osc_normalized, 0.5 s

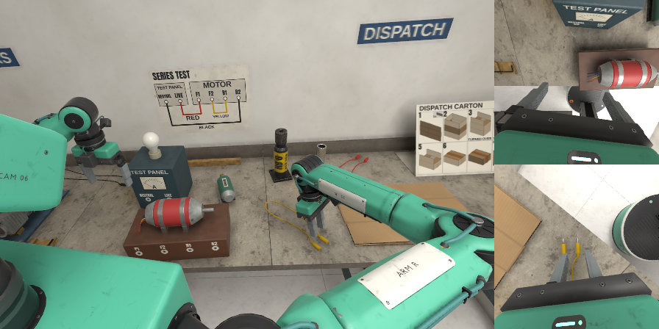R 547 -364 85, -14 -21 -97, -85 53 1, 33. L 488 245 273, 0 0 -100, 0 -100 0, 110. Base. Camera -16 -287 720, 80 18 -57, 18 -98 -6

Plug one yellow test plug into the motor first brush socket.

[-0.022, -0.030, -0.070, -0.020, -0.003, -0.148, 0.40, 0.000, 0.000, 0.000, 0.000, 0.000, 0.000, -1.00, 0.000, 0.000, 0.000]
